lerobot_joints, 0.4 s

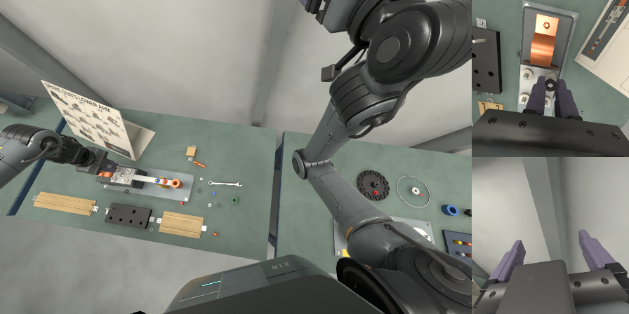R joints 44 5 -5 136 7 -98 -1, 538 -240 669, 99 0 -14, 0 -100 0, 94. L joints 97 60 -121 83 -65 6 2, 488 475 164, 0 1 -100, 93 -36 0, 20. Torso joints 578. Base. Camera 211 -11 822, 30 -7 -95, -21 -98 0
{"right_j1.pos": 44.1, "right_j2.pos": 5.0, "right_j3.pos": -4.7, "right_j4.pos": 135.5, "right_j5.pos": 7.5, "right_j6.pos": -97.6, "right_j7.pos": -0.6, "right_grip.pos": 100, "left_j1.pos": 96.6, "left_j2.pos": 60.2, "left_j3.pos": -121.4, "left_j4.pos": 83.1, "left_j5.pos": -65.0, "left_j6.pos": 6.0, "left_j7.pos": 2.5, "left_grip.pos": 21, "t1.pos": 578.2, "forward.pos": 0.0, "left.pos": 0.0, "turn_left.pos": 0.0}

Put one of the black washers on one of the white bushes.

{"right_j1.pos": 44.1, "right_j2.pos": 5.0, "right_j3.pos": -4.7, "right_j4.pos": 135.5, "right_j5.pos": 7.5, "right_j6.pos": -97.6, "right_j7.pos": -0.6, "right_grip.pos": 100, "left_j1.pos": 95.8, "left_j2.pos": 59.9, "left_j3.pos": -121.4, "left_j4.pos": 82.3, "left_j5.pos": -64.3, "left_j6.pos": 6.0, "left_j7.pos": 2.2, "left_grip.pos": 0, "t1.pos": 578.2, "forward.pos": 0.1, "left.pos": 0.1, "turn_left.pos": 0.0}
